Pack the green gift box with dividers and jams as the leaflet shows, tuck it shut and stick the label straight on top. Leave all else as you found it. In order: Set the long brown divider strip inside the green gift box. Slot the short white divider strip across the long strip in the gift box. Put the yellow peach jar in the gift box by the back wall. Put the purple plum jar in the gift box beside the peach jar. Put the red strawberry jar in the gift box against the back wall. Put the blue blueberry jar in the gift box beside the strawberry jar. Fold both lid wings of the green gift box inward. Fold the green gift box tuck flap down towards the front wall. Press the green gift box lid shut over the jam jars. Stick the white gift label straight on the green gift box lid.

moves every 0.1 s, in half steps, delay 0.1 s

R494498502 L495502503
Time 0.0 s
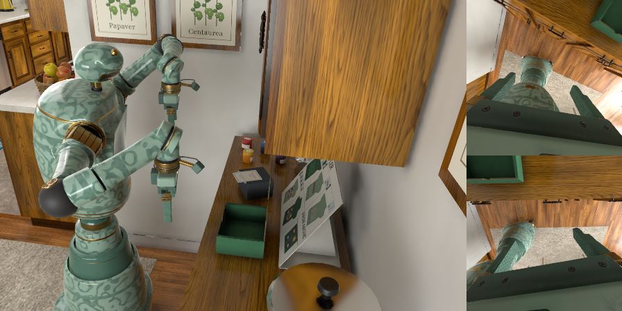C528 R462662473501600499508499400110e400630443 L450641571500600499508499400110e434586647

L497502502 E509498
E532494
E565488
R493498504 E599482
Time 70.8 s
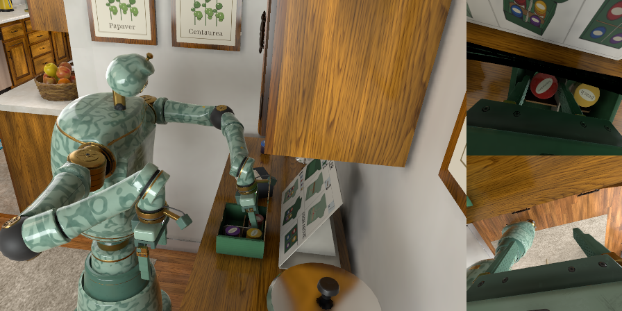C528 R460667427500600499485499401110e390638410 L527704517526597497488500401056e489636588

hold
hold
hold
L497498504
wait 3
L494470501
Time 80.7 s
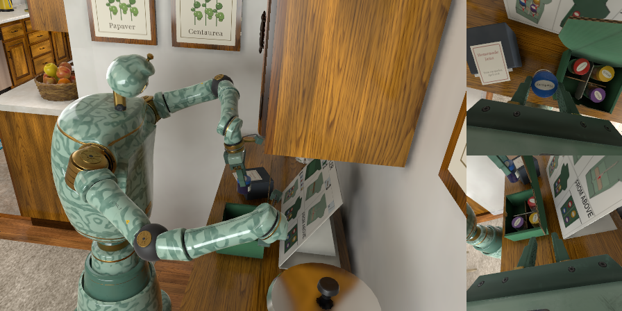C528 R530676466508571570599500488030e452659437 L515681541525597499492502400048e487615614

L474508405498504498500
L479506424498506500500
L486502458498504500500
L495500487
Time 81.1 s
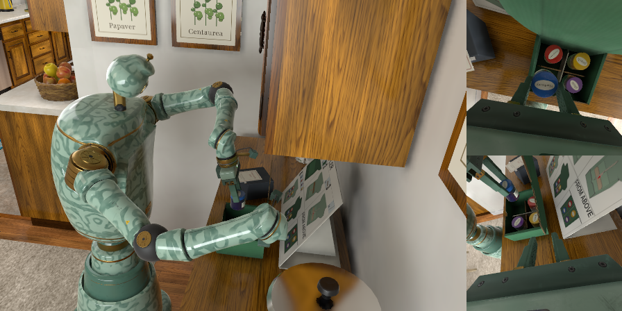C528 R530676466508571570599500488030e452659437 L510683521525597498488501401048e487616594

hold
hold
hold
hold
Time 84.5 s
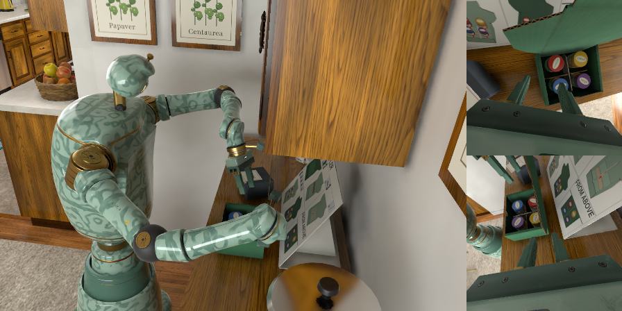C528 R529676466508571570599500488030e452659436 L521681534528591469446488417056e490627621

L529486547482548490500
L527486540484548491497
L525488530484548489500
L521490519484548487494
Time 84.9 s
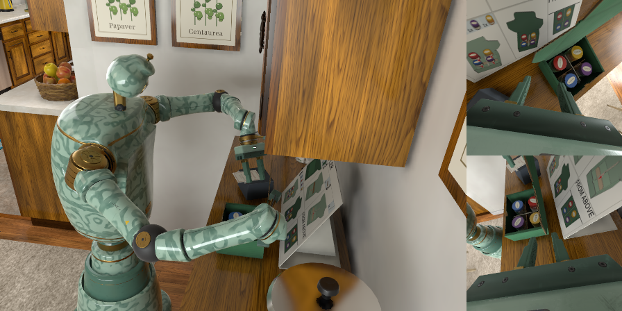C528 R529676466508571570599500488030e452659436 L528678544520583448420484443053e486638639

L520492510486548487500
L521492506489550485492
L522494502489550485500
L522496500489550485491
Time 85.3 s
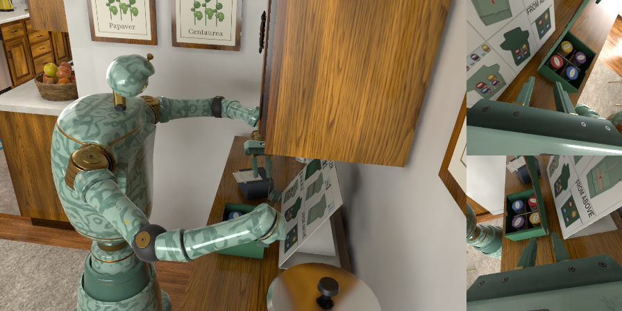C528 R529676466508571570599500488030e452659436 L534676546507576435403489477039e484646642

L523496499489548483500
L519496498491544484500
L508498500494528489500
hold
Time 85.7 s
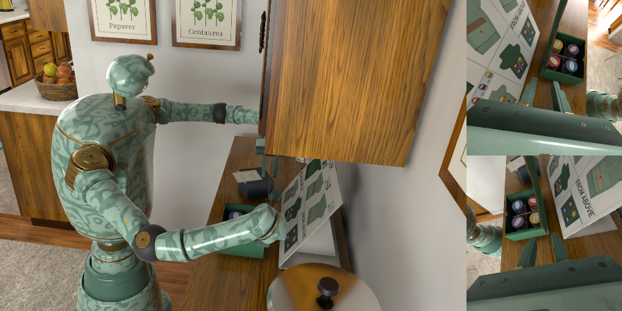C528 R529676466508571570599500488030e452659436 L539675546492571430401499511030e487650635

hold
hold
R499510516 L496510481502500500500
R501520533502504498500 L494520460
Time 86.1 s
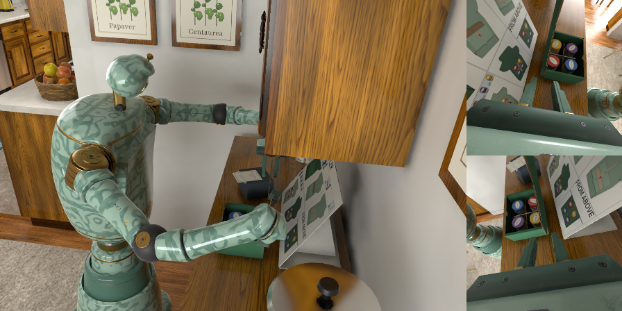C528 R529676466509571570599500488030e452659436 L539675546491570430401500512030e487651634

R502524539 L492526449
R501522535 L493522454500500498500
R499512524500502500500 L493512472
hold
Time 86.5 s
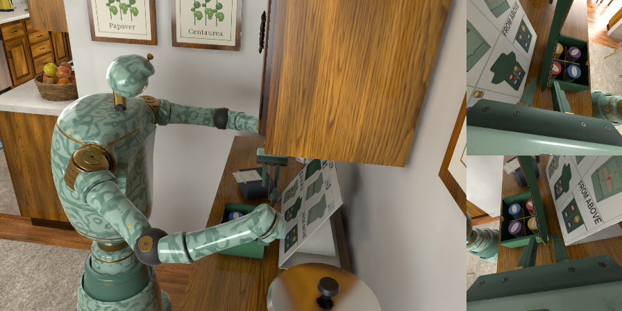C528 R531681474509570570599500487030e452663438 L538680536490571430401500513030e489653627

hold
R494500499500502498470 L495502503500500500470
hold
L496500501
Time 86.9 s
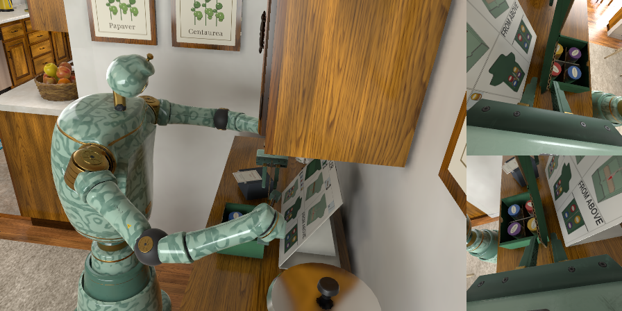C528 R531681474510571570599500486010e452664439 L538681536490571430401500513013e489653626

hold
hold
hold
R491500502500512500500 L491500502500488498500
R487500503500528502500 L485500501500472498500
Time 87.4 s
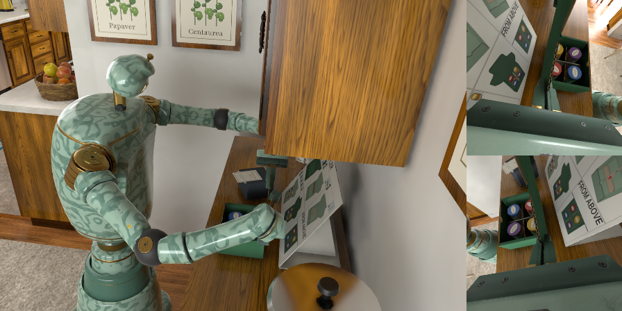C528 R531681474511571570599500485002e452664438 L538681536491571430401500512002e489653626

R481500504500542502500 L480500500500458498500
R478500508500550502500 L478500500500450500500
R478500510502556502500 L476500497500444500500
R477502512502560502500 L475500495500440500500
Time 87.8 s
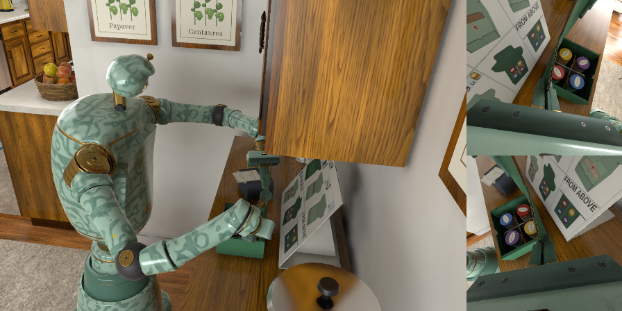C528 R528681475533571562589499454002e442670431 L535681536515571431402500479002e486652635

R479502514502560502500 L475500491502440500500
R480502516502558502500e493514503 L476500489502442500500
R482502517501558504500e508512512 L478500485502442500500
R484502519501558504500e523510519 L481500484500442498500
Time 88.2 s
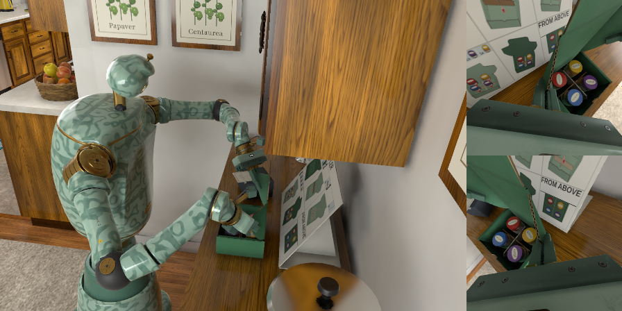C528 R525681478558570541559499419003e431673426 L531680534544571445422500438002e486648637

R488504520501556504500e537510528 L481500482500444498500
R490504520501554504500 L484500480500446500500
R492504521501552504500 L486498479500448500500
R494506519501548504500 L488500479500452498500
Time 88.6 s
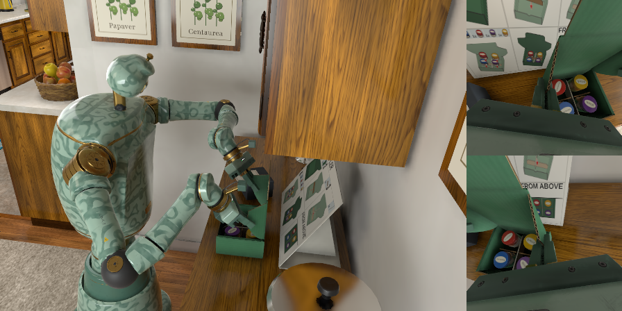C528 R523681482570570513519500402003e434673428 L528680531563571468455500411002e491643624

R496506518501544504500 L489498482500458498500
R497506516502538502500 L491500484500464498500e502490431
R497506514500526500500 L490502488499474496500
R494508511499516494500 L487504491500484492500
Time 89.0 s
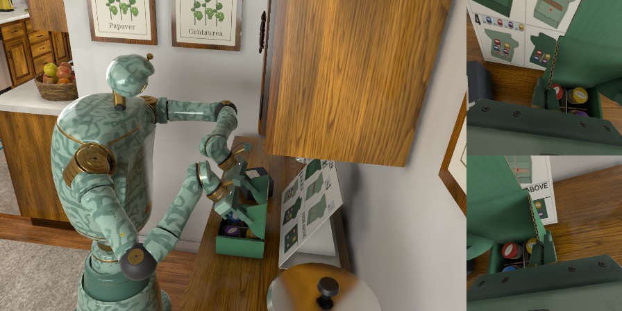C528 R522681485572569491488500401002e443674435 L527681528571570489485500401002e492638608

R486514507499508484500 L480508496498494481500
R480518506498502471500 L476514499496500469500
R474524505495500464500 L471520500495502462500
R475526503494500460500 L469522500496502458500
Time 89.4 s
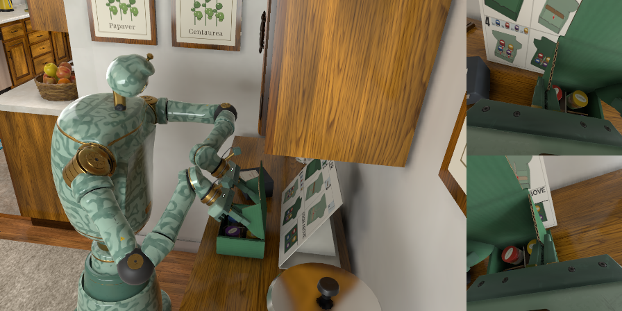C528 R520683486582555486482501402002e441679437 L524683528582556491490499400002e492639603

R477528503496500458500 L469524500497502456500
R477528503496498460500 L471526500496502458500e490584490
R481528504495498466500 L477524501495500462500e486592499
R484526507496498471500 L481524502495500466500e484572499
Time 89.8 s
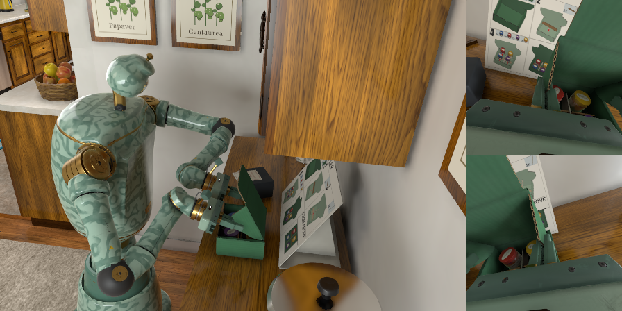C528 R516688486595526484483502402003e428687434 L520687528595528489489498401002e491653600

R489522506497500477500 L484522501497500473500e489540496
R489518504497498483500 L485518501498500481518e493520494
R493512505498498491500 L488512500500502490500e499502496
Le505486497
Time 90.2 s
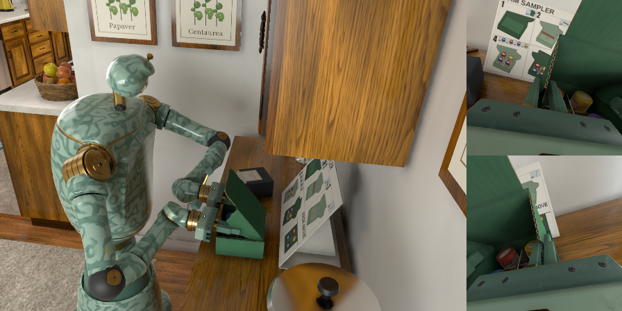C528 R514691487598508484484503401002e422690433 L519691528599510489489497401020e487668600

hold
L491504502501500504500
R496506501 L473506505503500523500e502498511
L451510510508502542500e493522523
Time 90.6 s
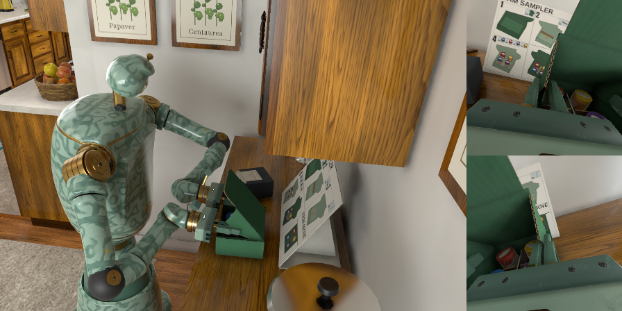C528 R514691487598508484484503401002e422690433 L518691528599512489489498401020e487669600

L437510518512508553500e491528533
L438504526513514556500
L457492542515526548500
L475474552519538539505e536398605
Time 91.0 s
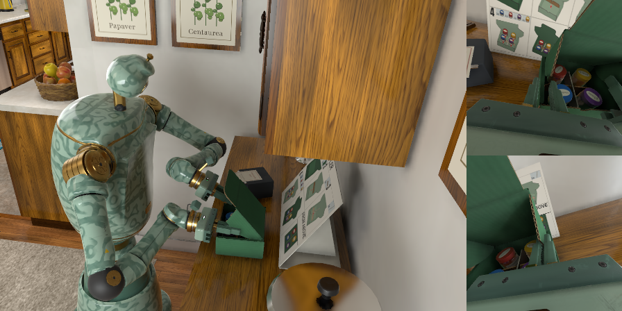C528 R514691487598508484484503401002e422691433 L507692532585549483480500402020e483678606

L492448537526542534500e533378588
L502430513532540531505e523390550
L507420497537540530500
L507416493537538528504
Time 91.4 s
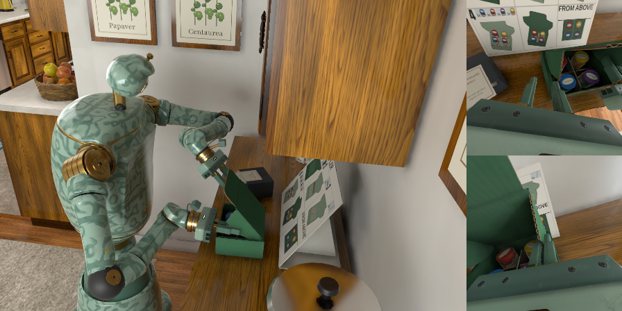C528 R514691487598508484484502401002e422690433 L507681539564572472450511414030e490656622

L507414493537538528500
L506414491537538528506
L505420485538540526500
L507430477536544522506e500454429
